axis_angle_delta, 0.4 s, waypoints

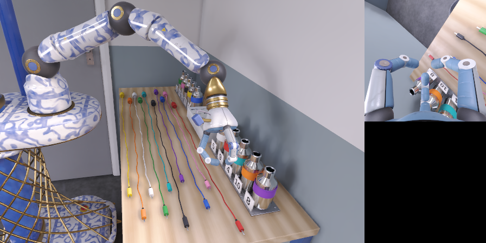R 566 -462 184, -1 -63 -78, -1 78 -63, 28, tips 0 -23 133, 19 11 133, -19 11 133. Base. Camera 316 -892 559, 25 85 -47, 97 -25 6

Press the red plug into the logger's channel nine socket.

position: 0.7 -0.5 -0.2; rotation: -0.02 -0.92 0.38 0.9; gripper: 2.8; thumb: 0.0 0.1 0.0; index: 0.0 0.0 0.0; middle: 0.0 0.0 0.0
base: 0.0 0.0 0.0
